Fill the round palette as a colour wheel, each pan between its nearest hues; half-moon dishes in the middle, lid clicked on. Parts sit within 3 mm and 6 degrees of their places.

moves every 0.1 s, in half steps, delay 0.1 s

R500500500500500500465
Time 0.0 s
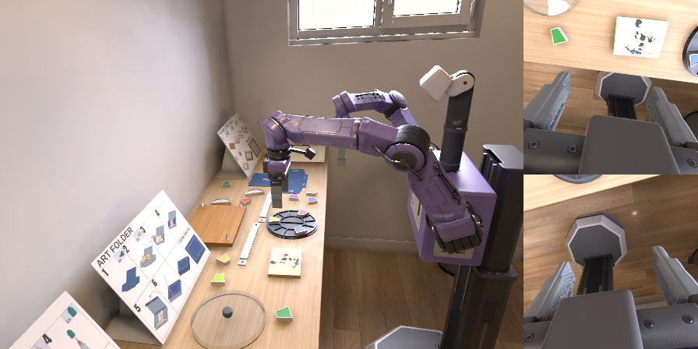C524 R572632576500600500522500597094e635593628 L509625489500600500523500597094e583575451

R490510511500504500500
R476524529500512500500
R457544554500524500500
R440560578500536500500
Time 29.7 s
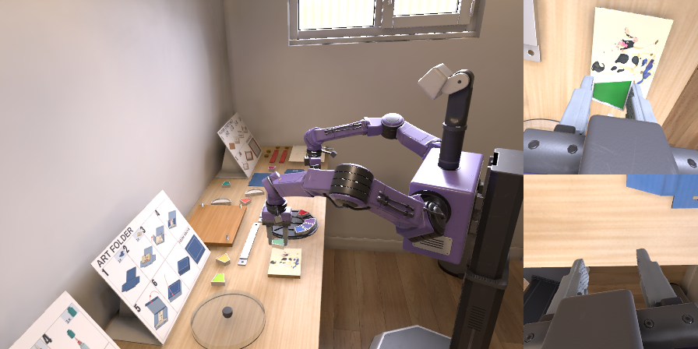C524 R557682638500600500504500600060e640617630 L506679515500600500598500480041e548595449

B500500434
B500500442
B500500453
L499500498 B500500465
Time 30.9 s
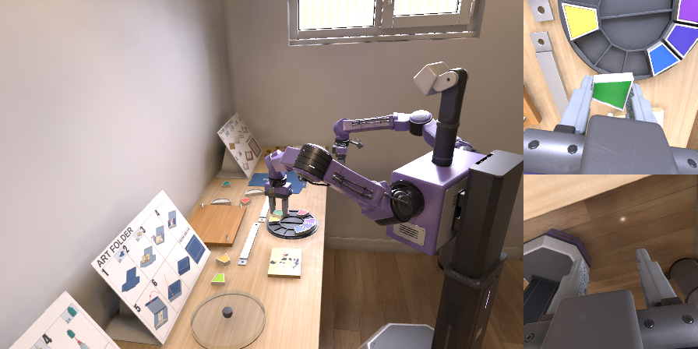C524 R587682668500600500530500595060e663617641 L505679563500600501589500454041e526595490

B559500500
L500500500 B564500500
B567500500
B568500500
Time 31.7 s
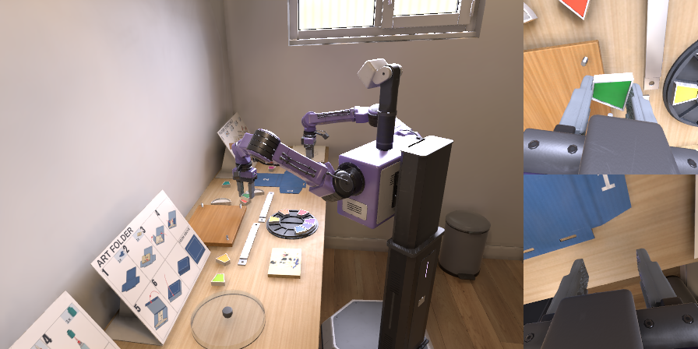C524 R555682708500600500530500595060e633617678 L473679603500600500589500454041e496595527

B547500500
B538500500
B528500500
R503496496 B517500500
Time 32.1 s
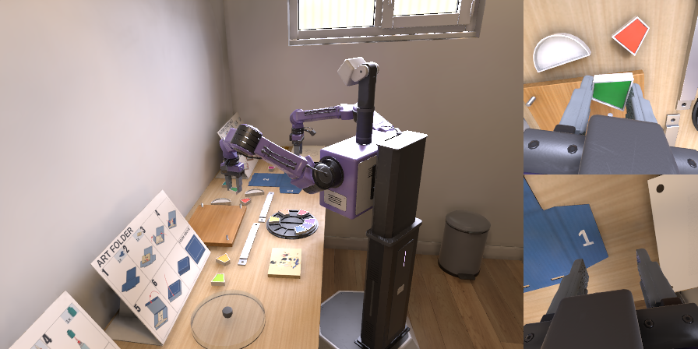C524 R541682724500600500530500595060e620617694 L459680619501600500589500454041e482595543

hold
B500500506
B499500517
B500500530
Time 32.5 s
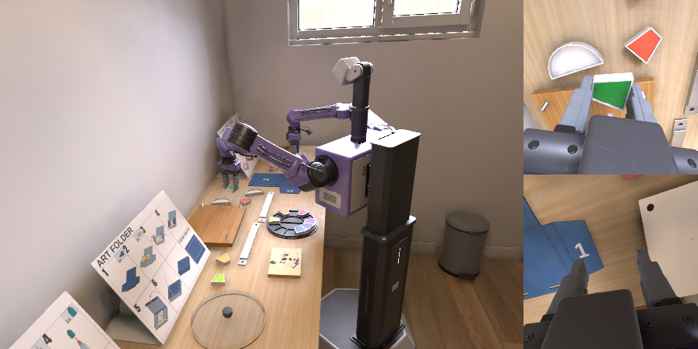C524 R538682727500600500530500596060e616617697 L457679622500600500589500454041e480595546

R496500500 L495502498 B500500541
R495500498 L496502497 B500500550
B500500559
B500500566
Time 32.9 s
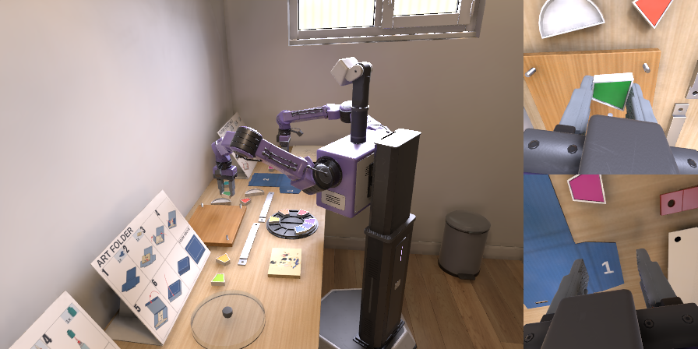C524 R518682717500600500516500599060e597617698 L452679602500600500594500467041e486595528

R499500498 L501500497 B500500572
L499500498 B500500576
B500500579
B500500580
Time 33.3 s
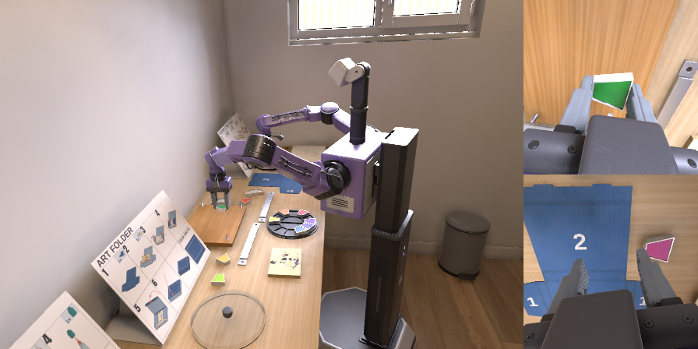C524 R493682700500600500498500600060e577617697 L450679574500600501599500485041e496595510

B500500579
B500500576
B500500572
B500500566
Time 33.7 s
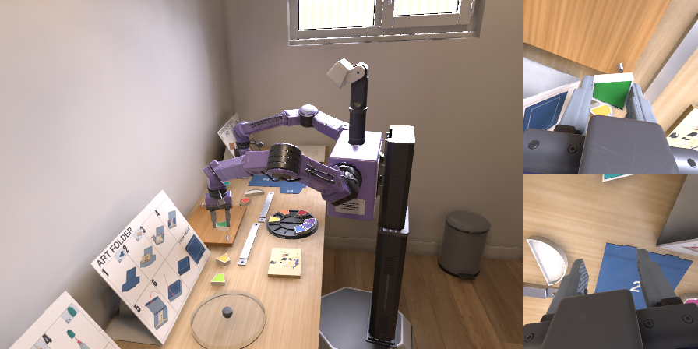C524 R467682672500600500474500597060e549617688 L454679539500600501600500509041e514595488

B500500558
B500500549
B500500540
R502500504 B500500529
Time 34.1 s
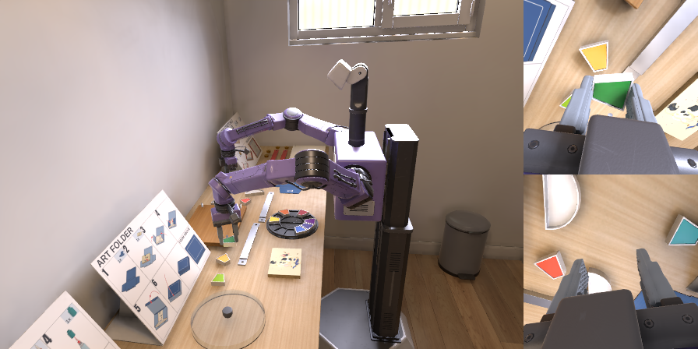C524 R451682645500600500456500590060e527617676 L464679512500600501596500528041e534595472

L499500503 B500500518
hold
R500500504 L498498505
hold
